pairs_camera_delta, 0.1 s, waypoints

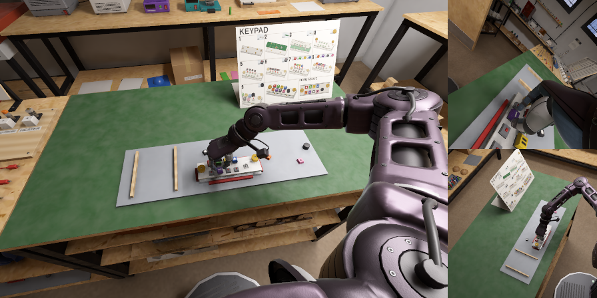R -15 55 592, -5 63 78, -98 12 -17, 9, tips 12 22 105, 13 51 105, 6 37 53, -9 36 47, -18 35 43. Base. Head -24 52. Camera 558, 0 -62 -78

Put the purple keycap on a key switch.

position x=-1 y=-6 z=-5 rotation rx=+0.0 ry=+0.3 rz=+0.2 grip=+9 thumb thumb_x=+0 thumb_y=-4 thumb_z=+0 index index_x=-1 index_y=+8 index_z=-1 middle middle_x=+0 middle_y=-1 middle_z=+5 ring ring_x=+0 ring_y=-1 ring_z=+4 little little_x=+0 little_y=-1 little_z=+4 | base forward=+0 left=+0 turn_left=+0.0 | head pan=+0.1 tilt=+0.0
